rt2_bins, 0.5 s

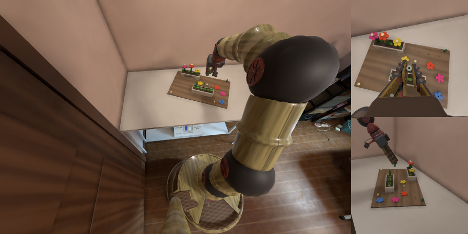R 673 -176 190, 49 -13 -86, -25 -97 0, 11. Camera 42 178 730, 50 -9 -86, -18 -98 0

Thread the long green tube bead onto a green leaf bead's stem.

0 111 143 112 127 128 130 255
